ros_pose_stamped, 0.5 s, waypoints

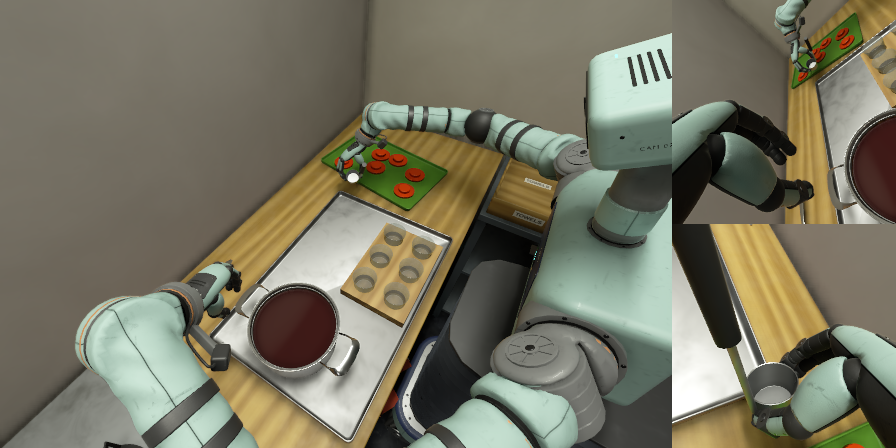R 628 -221 92, -22 8 -97, 81 57 -13, 34, tips 13 16 104, 18 62 105, 4 62 105. L 521 357 308, 11 -14 -98, -37 91 -17, 27, tips 12 -19 105, 17 -58 105, 4 -59 105. Base. Camera 238 466 772, 36 -54 -76, -84 -54 -2
right_pose: {position: {x: 0.6284, y: -0.2205, z: 0.0918}, orientation: {x: -0.463, y: -0.879, z: 0.014, w: 0.117}}
right_gripper: {position: 0.0337}
right_thumb: {thumb_x: 0.0129, thumb_y: 0.0158, thumb_z: 0.1044}
right_index: {index_x: 0.0176, index_y: 0.0624, index_z: 0.1052}
right_middle: {middle_x: 0.0036, middle_y: 0.0619, middle_z: 0.1049}
left_pose: {position: {x: 0.5206, y: 0.3575, z: 0.3083}, orientation: {x: -0.194, y: 0.977, z: -0.081, w: 0.038}}
left_gripper: {position: 0.0266}
left_thumb: {thumb_x: 0.0124, thumb_y: -0.0195, thumb_z: 0.1048}
left_index: {index_x: 0.0175, index_y: -0.0585, index_z: 0.1054}
left_middle: {middle_x: 0.0036, middle_y: -0.0588, middle_z: 0.1051}
base: {forward: 0.0000, left: 0.0000, turn_left: 0.000}

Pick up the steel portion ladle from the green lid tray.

right_pose: {position: {x: 0.5952, y: -0.1198, z: 0.0942}, orientation: {x: -0.434, y: -0.856, z: -0.099, w: 0.263}}
right_gripper: {position: 0.0188}
right_thumb: {thumb_x: 0.0150, thumb_y: 0.0362, thumb_z: 0.0994}
right_index: {index_x: 0.0172, index_y: 0.0488, index_z: 0.1023}
right_middle: {middle_x: 0.0043, middle_y: 0.0557, middle_z: 0.1032}
left_pose: {position: {x: 0.5207, y: 0.3577, z: 0.3082}, orientation: {x: -0.194, y: 0.977, z: -0.081, w: 0.038}}
left_gripper: {position: 0.0262}
left_thumb: {thumb_x: 0.0124, thumb_y: -0.0196, thumb_z: 0.1048}
left_index: {index_x: 0.0168, index_y: -0.0584, index_z: 0.1052}
left_middle: {middle_x: 0.0036, middle_y: -0.0589, middle_z: 0.1051}
